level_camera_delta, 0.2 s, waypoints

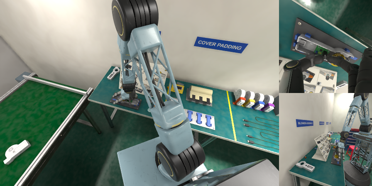R -98 851 612, -9 97 24, -99 -5 -15, 9, tips 0 -18 157, 30 120 161, 0 15 160, -30 123 158. Camera 1715, 0 78 62, 100 0 0

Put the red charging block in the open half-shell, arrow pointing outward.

R500485505500507503499t500500500i500505496m500499500r500501499
